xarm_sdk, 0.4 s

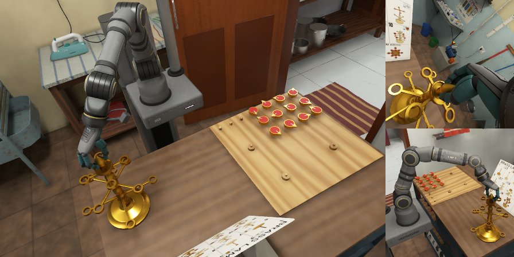R 473 -285 283, 0 2 -100, 41 -91 -2, 21, tips 12 22 104, 18 55 105, 3 56 105. Base. Camera 1013 -186 830, -66 24 -71, 44 89 -12
arm.set_servo_cartesian([473.5, -284.6, 282.9, -178.6, -0.3, 24.1])
arm.set_gripper_position(220)
arm.move_thumb(12.4, 21.8, 104.5)
arm.move_index(18.3, 54.8, 104.8)
arm.move_middle(2.9, 55.7, 105.0)
base.move(0.0, 0.0, 0.0)

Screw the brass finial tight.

arm.set_servo_cartesian([472.0, -287.7, 284.3, -180.2, -0.2, -34.0])
arm.set_gripper_position(65)
arm.move_thumb(13.7, 34.5, 101.4)
arm.move_index(17.6, 48.6, 103.0)
arm.move_middle(3.2, 52.1, 104.0)
base.move(-0.1, -0.2, 0.0)
